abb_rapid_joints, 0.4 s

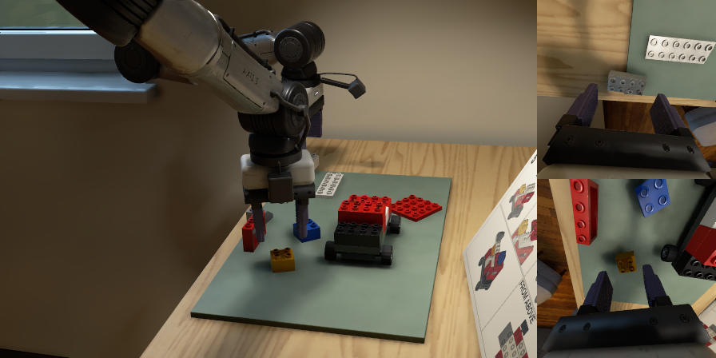R joints 72 27 -124 102 60 -54 -33, 390 -128 73, 0 0 -100, 84 54 0, 48. L joints -20 -4 0 122 -4 -101 4, 264 215 73, 0 0 -100, 11 -99 0, 80. Torso joints 496. Base. Camera 842 -959 537, -45 81 -38, 88 47 -6
T_ROB_R: MoveAbsJ [71.7,27.1,-124.4,101.7,60.0,-54.3,-33.4], vmax, fine, tool0;
T_ROB_R: g_MoveTo 47.6;
T_ROB_L: MoveAbsJ [-20.4,-4.3,-0.4,121.7,-4.4,-101.2,4.1], vmax, fine, tool0;
T_ROB_L: g_MoveTo 79.5;
Set_torso [495.9];
Set_base [0.0,0.0,0.0];

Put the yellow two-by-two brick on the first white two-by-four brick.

T_ROB_R: MoveAbsJ [69.5,26.2,-124.6,98.7,59.2,-52.9,-34.0], vmax, fine, tool0;
T_ROB_L: MoveAbsJ [-20.5,-4.3,-0.3,121.7,-4.3,-101.1,4.0], vmax, fine, tool0;
Set_base [0.1,0.0,0.0];
